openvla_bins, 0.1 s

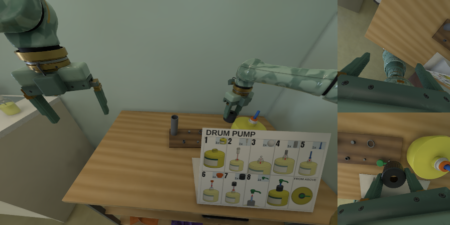R 306 9 552, 1 79 61, 96 -19 22, 51. L -234 2 300, 0 79 61, 96 -18 23, 110. Base. Camera 548, 0 -79 -61

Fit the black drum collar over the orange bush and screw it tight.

144 119 124 127 128 127 96 128 128 128 128 128 128 255 128 128 128
